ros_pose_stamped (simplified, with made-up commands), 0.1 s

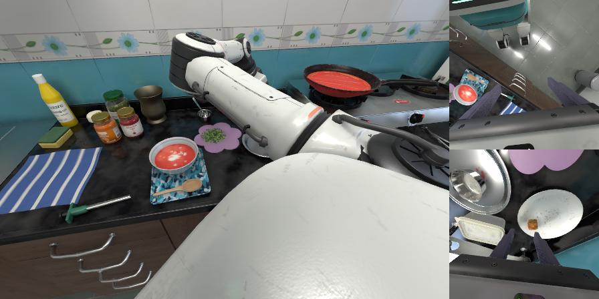R 386 -718 78, -19 -47 -86, 93 -36 -1, 54. L 372 89 321, 0 0 -100, 0 100 0, 128. Camera 118 -68 456, 42 -60 -68, -82 -57 0
right_pose: {position: {x: 0.3862, y: -0.7184, z: 0.0782}, orientation: {x: 0.795, y: 0.547, z: -0.220, w: 0.146}}
right_gripper: {position: 0.0538}
left_pose: {position: {x: 0.3719, y: 0.0892, z: 0.3211}, orientation: {x: -0.001, y: 1.000, z: -0.001, w: 0.000}}
left_gripper: {position: 0.1280}

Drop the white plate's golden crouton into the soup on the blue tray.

right_pose: {position: {x: 0.4047, y: -0.7405, z: 0.0758}, orientation: {x: 0.772, y: 0.581, z: -0.205, w: 0.156}}
right_gripper: {position: 0.0523}
left_pose: {position: {x: 0.3717, y: 0.0893, z: 0.3213}, orientation: {x: -0.001, y: 1.000, z: 0.000, w: 0.000}}
